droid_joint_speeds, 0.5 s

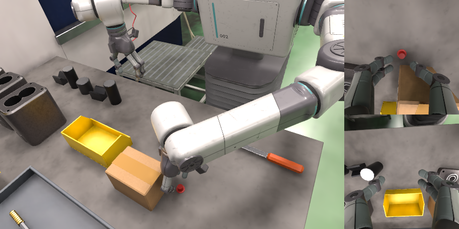R joints 124 68 -95 113 -80 98 135, 500 -280 173, 0 0 -100, 0 100 0, 72, tips 0 -45 145, 12 44 146, -12 44 146. L joints 109 15 -98 54 -82 81 40, 723 45 46, 1 -7 -100, 100 3 1, 35, tips 0 26 145, 12 -26 147, -12 -26 147. Torso joints 120. Camera 963 257 612, -56 -45 -70, -54 84 -11

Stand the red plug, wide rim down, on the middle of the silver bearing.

[0.00, 0.00, 0.00, 0.00, 0.00, 0.00, 0.01, 0.43, 0.000, 0.000, 0.000, 0.000, 0.000, 0.000, 0.000, 0.000, 0.000, -0.01, 0.00, 0.00, 0.00, 0.00, -0.01, -0.01, 0.73, 0.000, -0.002, 0.000, 0.000, 0.004, 0.000, 0.000, 0.004, 0.000, 0.000]
